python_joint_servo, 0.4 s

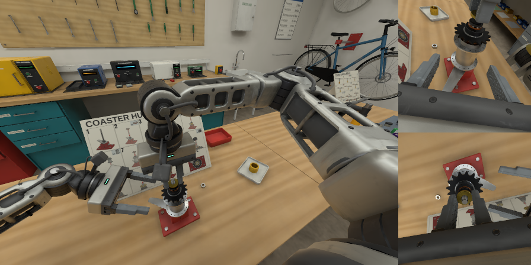R joints 100 32 -89 120 -80 92 -87, 337 -77 185, 0 0 -100, 9 100 0, 25. L joints 63 38 -79 95 -44 59 -81, 372 -11 124, -37 -85 -37, -92 40 0, 80. Torso joints 433. Base. Camera 119 -40 474, 74 -38 -56, -45 -89 0
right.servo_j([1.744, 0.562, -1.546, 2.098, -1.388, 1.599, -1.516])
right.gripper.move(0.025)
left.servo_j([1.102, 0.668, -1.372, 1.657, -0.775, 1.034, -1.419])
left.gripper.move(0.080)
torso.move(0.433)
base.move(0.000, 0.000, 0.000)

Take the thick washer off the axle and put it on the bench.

right.servo_j([1.791, 0.557, -1.496, 2.072, -1.316, 1.647, -1.525])
right.gripper.move(0.013)
